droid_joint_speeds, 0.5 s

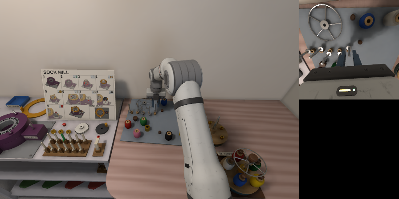R joints -12 49 77 0 55 12, 694 132 80, 0 -1 -100, 1 -100 1, 21. Torso joints 481. Base. Camera 8 152 721, 76 2 -65, 3 -100 0

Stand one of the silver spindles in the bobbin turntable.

[0.00, 0.01, 0.00, 0.00, -0.01, 0.00, 1.00, 0.000, 0.000, 0.000, 0.000]
